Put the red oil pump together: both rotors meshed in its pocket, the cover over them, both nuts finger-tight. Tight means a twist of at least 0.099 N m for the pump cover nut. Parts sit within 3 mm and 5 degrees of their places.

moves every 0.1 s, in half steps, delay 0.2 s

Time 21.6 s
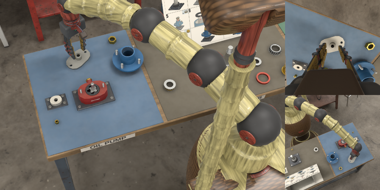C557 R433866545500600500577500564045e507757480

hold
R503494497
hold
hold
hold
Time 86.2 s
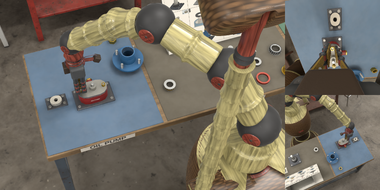C557 R441860493499600501492499600013e511723452

R505496497500622500500
R505496497500622500500
R505496497498622499500
R503496497498622499500
R503496497498622499500
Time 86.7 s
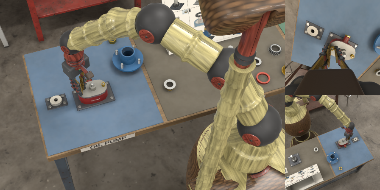C557 R441860494500600501584500555013e511724452

R503496497500622500500
R503496497500622500500
R503496497500622500500
R503496499500622500500
R503496499500622500500
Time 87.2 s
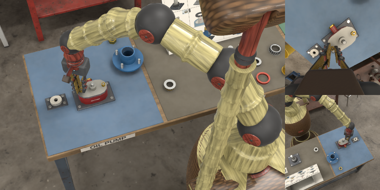C557 R441860493500600500583500444013e511724452

R503496499500622500500
R503496499500616500510
R503496499500580500507
R504496499502542501500
hold
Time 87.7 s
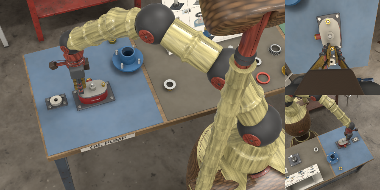C557 R441860493500600500505500400013e511724452

R503496499
hold
hold
hold
hold
